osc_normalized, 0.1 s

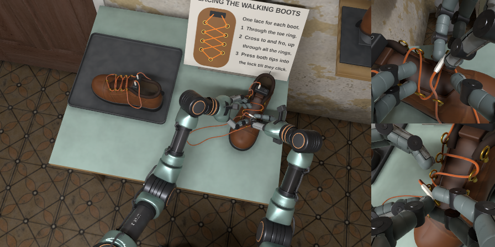R 694 -4 892, 33 67 -66, 61 -69 -40, 0, tips 0 -7 146, 12 7 147, -12 2 146. L 705 35 891, 40 -70 -59, -92 -27 -29, 36, tips 0 27 146, 12 -26 147, -12 -26 147. Base. Camera 133 41 2144, 34 13 -93, 38 -93 1

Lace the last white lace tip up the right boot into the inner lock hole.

[0.000, 0.000, 0.000, 0.000, 0.000, 0.000, 1.00, 0.000, 0.000, 0.000, 0.000, 0.000, 0.000, 0.000, 0.000, 0.000, 0.003, 0.001, 0.000, 0.000, 0.000, 0.000, 0.42, 0.000, 0.000, 0.000, 0.000, 0.000, 0.000, 0.000, 0.000, 0.000, 0.000, 0.000, 0.000]
